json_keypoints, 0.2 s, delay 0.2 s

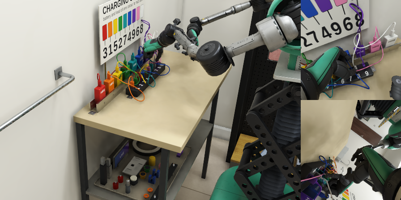R 508 -91 120, 51 84 -18, -86 49 -16, 13, tips 17 27 107, 17 67 108, 6 43 74, -10 41 66, -21 39 60. L 618 -46 81, 8 -35 -93, -100 -6 -6, 13, tips 15 -27 124, 15 -66 125, 6 -44 72, -10 -40 67, -22 -39 59. Base. Camera 28 1398 744, 33 -80 -50, -92 -40 4
{"right": {"points": [447.1, -192.1, 142.4, 522.7, -99.4, 123.0, 494.0, -83.2, 117.6], "thumb": [17.1, 26.8, 106.7], "index": [17.4, 67.1, 108.1], "middle": [6.5, 43.2, 74.5], "ring": [-9.8, 40.6, 66.4], "little": [-21.3, 38.9, 59.8]}, "left": {"points": [609.0, -4.5, 192.9, 602.0, -47.1, 79.8, 634.6, -45.1, 81.7], "thumb": [15.2, -27.4, 124.1], "index": [15.2, -66.4, 125.4], "middle": [6.3, -44.1, 72.1], "ring": [-9.8, -40.4, 67.5], "little": [-21.7, -39.2, 59.3]}, "base": [0.0, 0.0, 0.000]}

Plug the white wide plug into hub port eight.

{"right": {"points": [447.1, -192.0, 142.3, 523.0, -99.5, 122.9, 493.8, -83.0, 117.5], "thumb": [17.1, 26.9, 106.7], "index": [18.1, 67.3, 108.2], "middle": [6.5, 43.3, 74.6], "little": [-20.6, 39.0, 59.3]}, "left": {"points": [603.6, 8.2, 225.6, 596.5, -34.4, 112.5, 629.0, -32.4, 114.4], "thumb": [15.2, -27.8, 124.1], "index": [15.1, -66.0, 125.4], "middle": [6.3, -44.0, 74.7], "ring": [-9.8, -39.8, 66.9], "little": [-21.2, -39.4, 58.6]}, "base": [-0.1, -0.1, 0.000]}
